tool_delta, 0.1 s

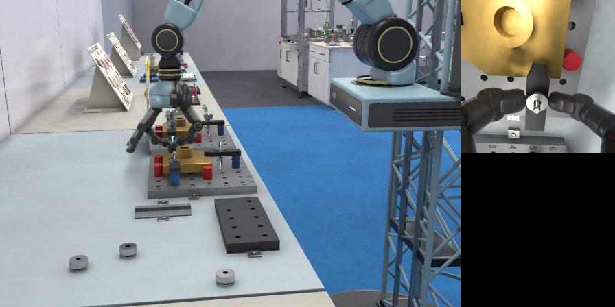R -161 357 1391, -1 100 0, -99 -1 -13, 23, tips 0 -25 158, 30 109 169, 0 21 161, -30 111 168. Base. Camera 427, 0 27 96, 100 1 0

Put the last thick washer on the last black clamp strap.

R500500499500500500508t500494500i500503499m500505500r500503498 B500500500
